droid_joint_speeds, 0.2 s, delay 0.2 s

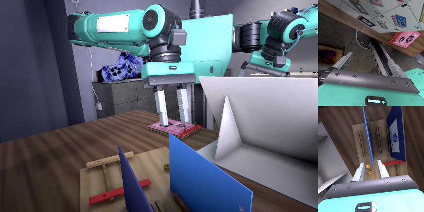R joints 97 21 -101 88 -93 70 29, 669 -18 194, 23 13 -97, 62 -78 4, 40. L joints 100 63 -104 132 118 -81 49, 343 218 206, -40 -23 -89, -20 -92 33, 110. Torso joints 595. Base. Camera 1034 52 312, -94 -27 -23, -26 96 -7

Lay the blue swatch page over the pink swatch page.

[0.00, 0.00, 0.00, 0.00, 0.00, 0.00, 0.00, 0.64, 0.00, 0.00, 0.00, 0.00, 0.00, 0.00, 0.00, 0.00, 0.000, 0.000, 0.000, 0.00]
